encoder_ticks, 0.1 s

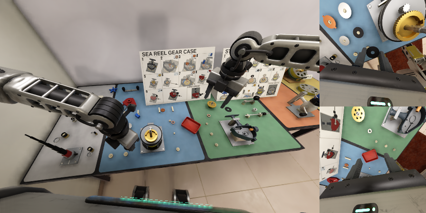R joints 100 47 -103 105 -85 83 -81, 439 -203 981, 0 0 -100, -68 -73 0, 64. L joints 88 45 -112 139 -109 76 -113, 261 141 890, 0 0 -100, -50 -87 0, 37. Torso joints 437. Base. Head 4 50. Camera 117 6 1306, 64 5 -77, 7 -100 0
3189,2588,871,3238,1084,2990,1125,64,3049,2559,773,3626,807,2911,758,37,437,0,0,2048,2094,2618

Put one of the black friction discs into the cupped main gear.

3190,2588,871,3239,1084,2991,1125,64,3100,2494,848,3597,925,2947,770,27,437,0,0,2048,2094,2618
